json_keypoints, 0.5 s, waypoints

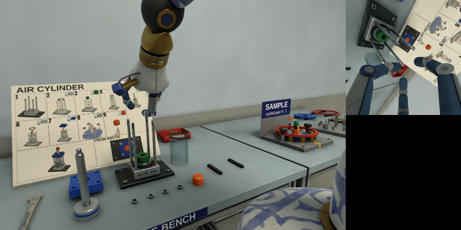R 503 146 1046, 64 -6 -77, 76 -8 64, 36, tips 0 -14 142, 28 16 147, -28 16 147. Base. Camera 25 334 1126, 85 -49 -20, -51 -86 -4
{"arm": {"points": [426.2, 153.5, 1137.6, 481.6, 148.0, 1027.7, 524.1, 143.5, 1063.5], "thumb": [0.0, -13.5, 142.1], "index": [27.9, 15.9, 146.9], "middle": [-27.8, 15.9, 147.1]}, "base": [0.0, 0.0, 0.000]}

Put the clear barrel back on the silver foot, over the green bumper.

{"arm": {"points": [469.7, 70.9, 1163.4, 466.2, 70.9, 1033.5, 558.6, 61.9, 1069.1], "thumb": [0.0, -46.9, 145.9], "index": [41.5, 24.4, 146.9], "middle": [-41.8, 23.9, 146.1]}, "base": [0.2, 0.5, 0.000]}
